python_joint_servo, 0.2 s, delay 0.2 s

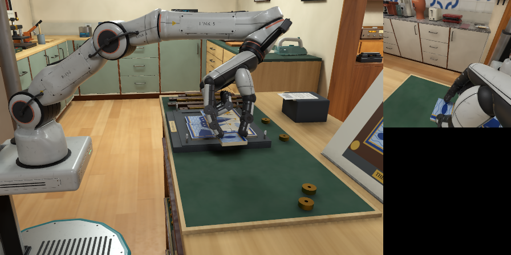R joints 17 47 42 -106 155 95, 602 -360 93, 3 -50 -87, -100 -4 -1, 19, tips 21 38 177, 21 93 178, 10 64 89, -15 61 80, -31 60 73. Torso joints 330. Base. Camera 428 -999 346, 12 93 -36, 99 -13 1
arm.servo_j([0.303, 0.827, 0.738, -1.842, 2.702, 1.660])
arm.gripper.move(0.019)
arm.move_thumb(0.021, 0.038, 0.177)
arm.move_index(0.021, 0.093, 0.178)
arm.move_middle(0.010, 0.064, 0.089)
arm.move_ring(-0.015, 0.061, 0.080)
arm.move_little(-0.031, 0.060, 0.073)
torso.move(0.330)
base.move(0.000, 0.000, 0.000)

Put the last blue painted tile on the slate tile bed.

arm.servo_j([0.222, 0.575, 1.128, -1.548, 2.292, 1.960])
arm.gripper.move(0.004)
arm.move_thumb(0.023, 0.058, 0.172)
arm.move_index(0.024, 0.073, 0.172)
arm.move_middle(0.009, 0.063, 0.089)
arm.move_ring(-0.015, 0.061, 0.079)
